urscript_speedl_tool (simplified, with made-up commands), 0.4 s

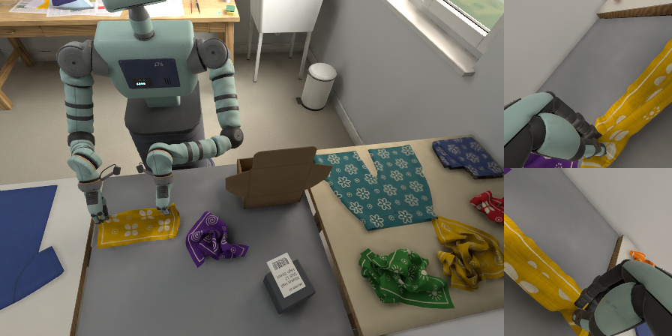R -443 854 403, 0 100 0, 14 0 -99, 0, tips 13 33 103, 18 45 104, 3 45 104. L -247 854 432, 0 100 0, -14 0 99, 0, tips 13 -32 106, 18 -43 106, 4 -40 105. Base. Camera 1704, 5 80 59, 100 -6 0

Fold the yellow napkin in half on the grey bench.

right: speedl(in_tool([0.000, -0.081, 0.051, 0.00, 0.00, 0.00]), a=5)
right: rq_move(255)
right: set_thumb([0.000, 0.000, 0.000])
right: set_index([0.000, 0.000, 0.000])
right: set_middle([0.000, 0.000, 0.000])
left: speedl(in_tool([0.001, 0.082, 0.050, 0.00, 0.00, 0.00]), a=5)
left: rq_move(255)
left: set_thumb([0.000, 0.000, 0.000])
left: set_index([0.000, 0.000, 0.000])
left: set_middle([0.000, 0.000, 0.000])
set_base([0.000, 0.000, 0.000])
